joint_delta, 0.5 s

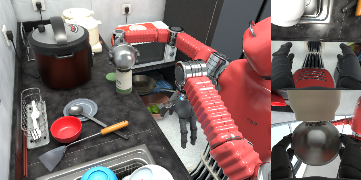R joints 125 94 -114 85 -2 86 0, 444 -448 209, 22 98 0, -98 22 0, 110, tips 18 -66 147, 18 60 146, -18 66 147, -18 -62 147. L joints 112 12 -72 106 -73 106 8, 399 -23 157, 0 0 -100, 0 -100 0, 126, tips 18 74 147, 18 -74 147, -18 -74 147, -18 74 147. Torso joints 276. Camera 750 371 721, -32 -71 -63, -92 38 5

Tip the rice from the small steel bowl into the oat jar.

R475495469481589522440485t499518503i502468502m502481504r502524503
